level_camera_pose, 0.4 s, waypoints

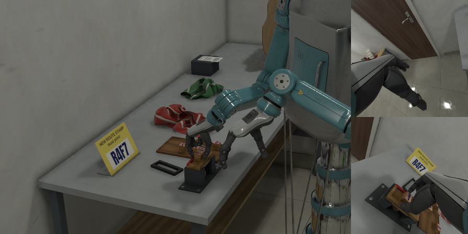R 37 887 1768, 0 100 0, -90 0 44, 18, tips 15 24 124, 15 69 125, 7 45 64. L 146 698 1359, 0 100 0, 95 0 31, 96, tips 15 12 123, 21 -106 124, 4 -106 125. Base. Camera 984, -2 39 92, 100 5 0
R509722692500600500410500544018t500500500i500500500m500500500 L537674590500600500595500531096t500500500i500500500m500500500 B500500500

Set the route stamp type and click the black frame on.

R509716693500600500409500542019t500499500i500502500m500499510 L536674590
